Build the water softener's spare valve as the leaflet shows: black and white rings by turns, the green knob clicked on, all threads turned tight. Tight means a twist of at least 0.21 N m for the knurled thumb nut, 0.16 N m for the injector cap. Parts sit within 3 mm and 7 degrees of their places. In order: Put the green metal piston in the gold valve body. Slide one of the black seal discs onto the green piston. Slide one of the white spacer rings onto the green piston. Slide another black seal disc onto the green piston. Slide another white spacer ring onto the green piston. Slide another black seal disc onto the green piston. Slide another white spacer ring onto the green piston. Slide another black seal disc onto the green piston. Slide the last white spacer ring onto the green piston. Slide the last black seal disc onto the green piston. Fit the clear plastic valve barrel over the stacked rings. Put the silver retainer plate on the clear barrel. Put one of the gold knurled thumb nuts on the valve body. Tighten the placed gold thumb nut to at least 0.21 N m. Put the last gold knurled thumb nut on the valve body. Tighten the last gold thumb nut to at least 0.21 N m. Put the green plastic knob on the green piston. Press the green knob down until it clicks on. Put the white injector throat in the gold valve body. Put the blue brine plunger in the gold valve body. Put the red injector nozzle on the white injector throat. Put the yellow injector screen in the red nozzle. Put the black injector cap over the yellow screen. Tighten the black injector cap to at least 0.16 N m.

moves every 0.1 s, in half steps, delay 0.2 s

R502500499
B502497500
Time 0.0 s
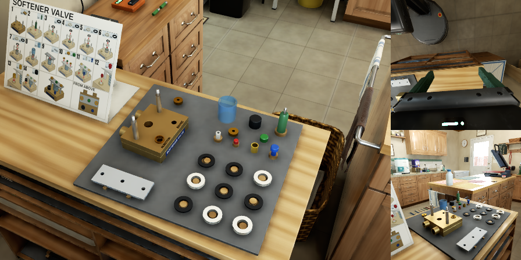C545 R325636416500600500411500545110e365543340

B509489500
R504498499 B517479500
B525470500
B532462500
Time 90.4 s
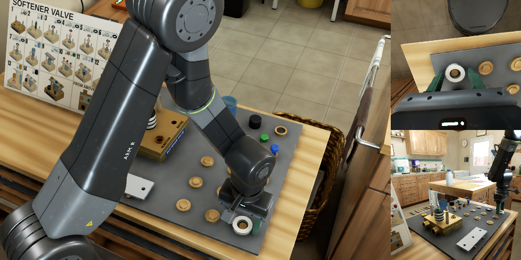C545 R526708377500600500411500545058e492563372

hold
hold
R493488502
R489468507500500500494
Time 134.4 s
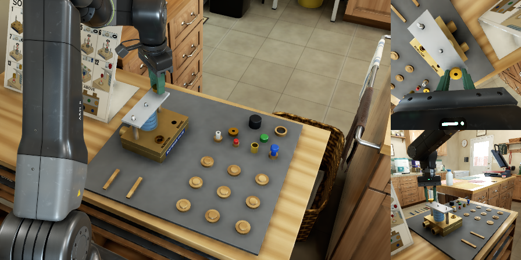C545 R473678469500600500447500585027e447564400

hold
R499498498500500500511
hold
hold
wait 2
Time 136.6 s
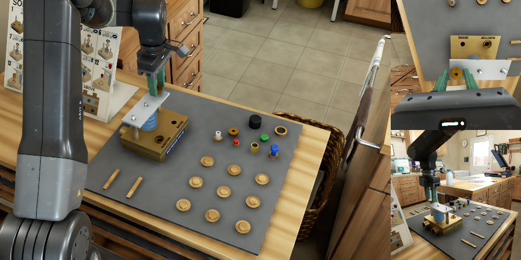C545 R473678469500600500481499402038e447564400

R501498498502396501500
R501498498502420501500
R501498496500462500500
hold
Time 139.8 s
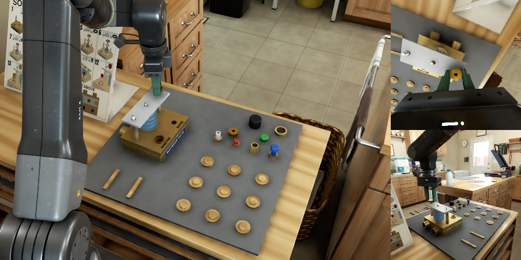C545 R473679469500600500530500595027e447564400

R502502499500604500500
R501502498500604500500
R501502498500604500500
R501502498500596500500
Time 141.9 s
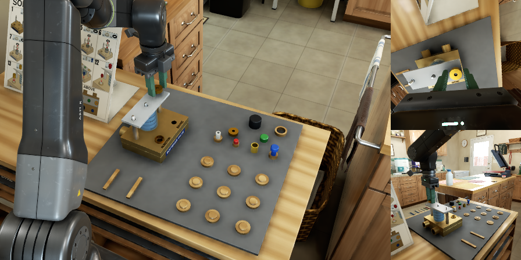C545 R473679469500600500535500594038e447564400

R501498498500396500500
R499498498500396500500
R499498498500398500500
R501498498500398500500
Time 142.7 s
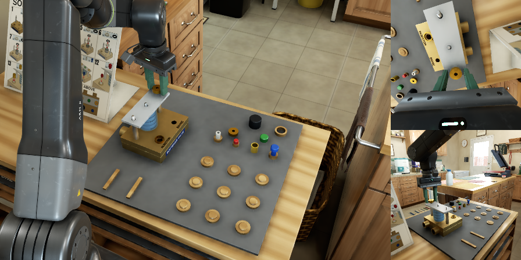C545 R473679469500600500410500544038e447564400

R501498498500398500500
R499498496500396500500
R499498496500396500500
R501498498500398500500
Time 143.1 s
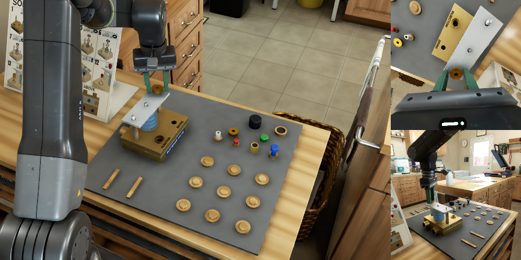C545 R473679469500600500409500458038e447564400

R501498498500398500500
R501498498500398500500
R501498498500398500500
R501498498500398500500
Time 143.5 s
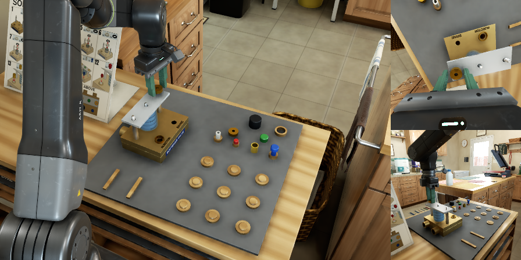C545 R473679469500600500465500406038e447564400

R501498498500398500500
R501498498500396500500
R499498498500396500500
R499498498500404500500
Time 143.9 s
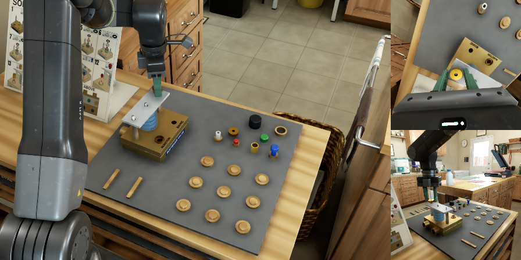C545 R473679469500600500542500409038e447564400

R501498498502442501500
R501500498502480501500
hold
hold
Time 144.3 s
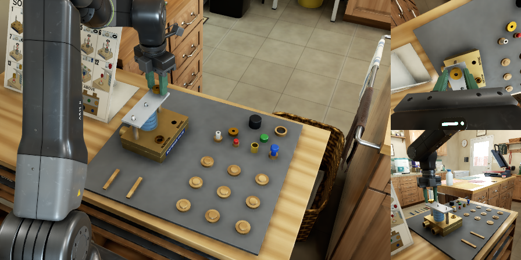C545 R473679469500600500578500437038e447564400

R501498498500502500481
hold
R501498498500500500500
hold
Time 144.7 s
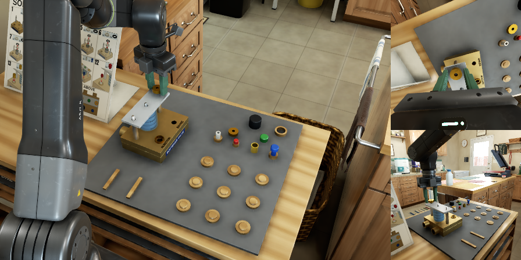C545 R473679469500600500578500437038e447564400

R501498498500508500500
R501498498500544500500
R499498498500582500500
R499498498500598500500
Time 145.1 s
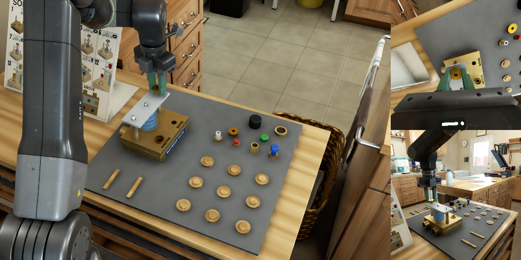C545 R473679469500600500573500432027e447564400

R499498498500602500500
R499498498500604500500
R499498498500602500500
R501498498500602500500
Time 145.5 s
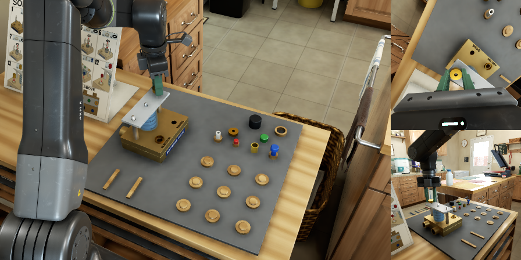C545 R473679469500600500507500400027e447564400

R500498500500602500500
R500498500500604500500
R500498500500604500500
R500498500500602500500
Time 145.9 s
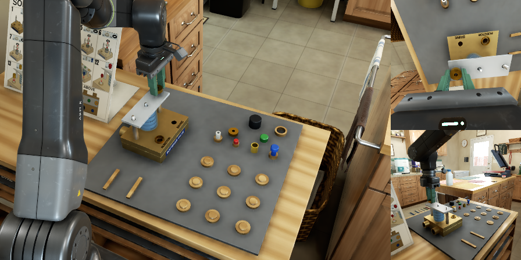C545 R473679469500600500428500431027e447564400

R500498500500602500500
R500498500500602500500
R500498500500602500500
R500498500500604500500
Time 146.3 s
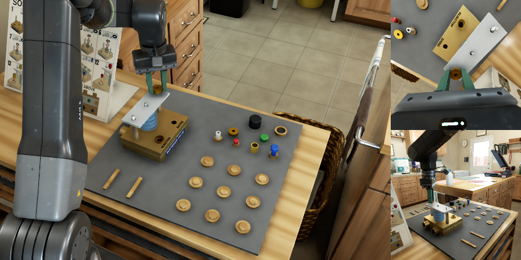C545 R473679469500600500400500492027e447564400

R502498501502604501500
R502498501502602501500
R502498501500602500500
R502498501501602498500
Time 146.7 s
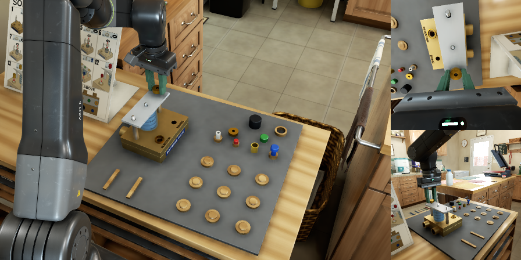C545 R473679469500600500424500565027e447564400

R502498501501602498500
R502498499501604498500
R502498499501604498500
R502498499500602500500
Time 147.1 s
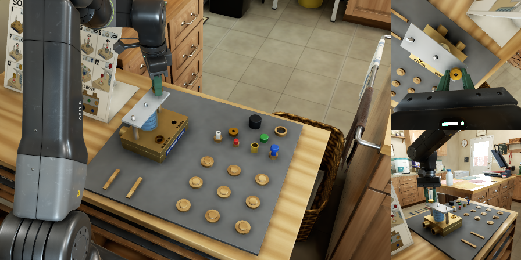C545 R472679469500600500502500600027e447564400

R502498499500602500500
R502500499501602498500
R502500499501604498500
R503500497500604500500
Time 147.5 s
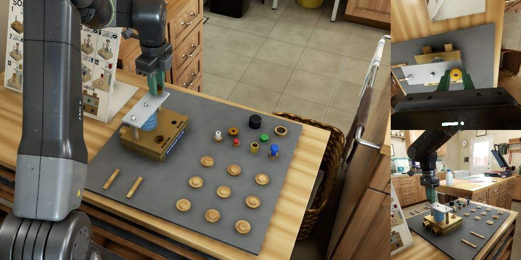C545 R473679469500600500565500576027e447564400

R503500497500596500500
R501498496500558500500
R501498496500520500500
hold
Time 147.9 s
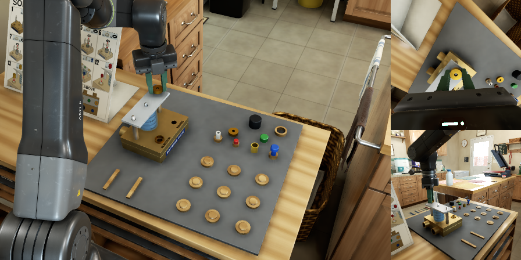C545 R473679469500600500599500514027e447564400

hold
R501498496500500500511
hold
hold
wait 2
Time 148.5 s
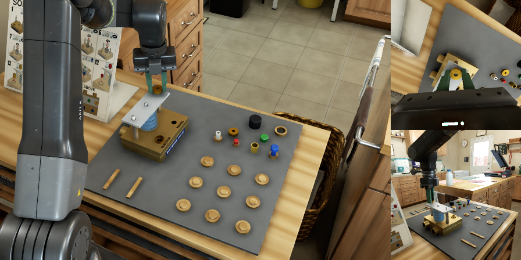C545 R473679469500600500599500510038e447564400

hold
R500500500500492500500
R501500498500456500500
R501498498500418500500
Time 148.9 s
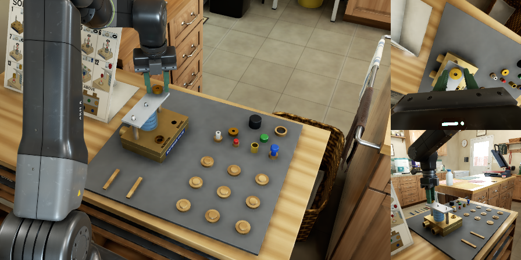C545 R473679469500600500599500517038e447564400

R501498498500400500500
R499498498500398500500
R499498498500398500500
R501498498500398500500
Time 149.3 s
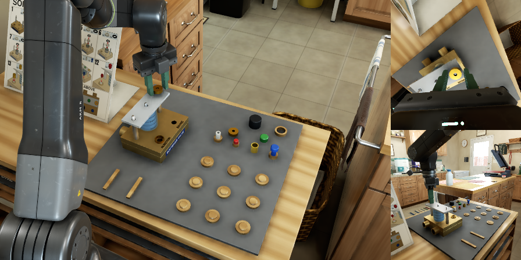C545 R473679469500600500568500573038e447564400

R501500498502398501500
R501500498502396501500
R501498498500396500500
R501498498500398500500
